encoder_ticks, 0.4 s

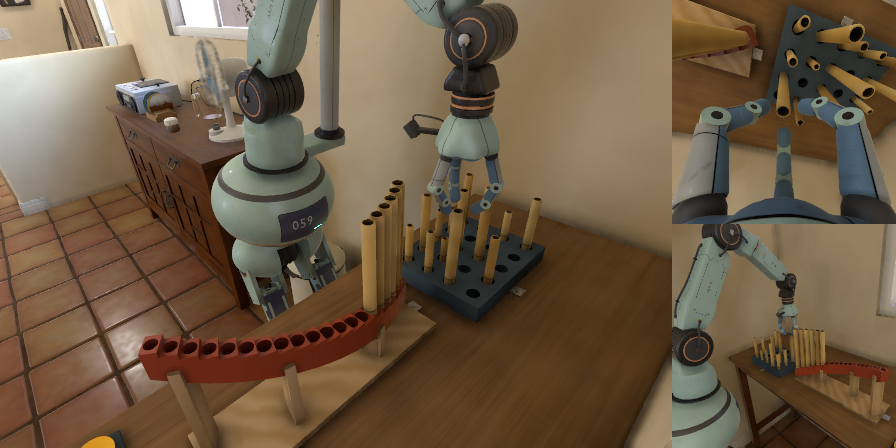R joints -9 19 105 -1 50 -71, 457 69 206, -1 0 -100, 17 98 0, 37, tips 0 -26 146, 23 14 146, -23 13 146. Torso joints 287. Base. Camera 780 -421 520, -69 50 -52, 62 79 -7
1951,2263,3238,2032,2616,1245,37,0,-26,146,23,14,146,-23,13,146,287,0,0,2048

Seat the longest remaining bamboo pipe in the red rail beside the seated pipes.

1951,2289,3252,2031,2576,1246,37,0,-26,146,23,14,146,-24,13,146,287,0,0,2048
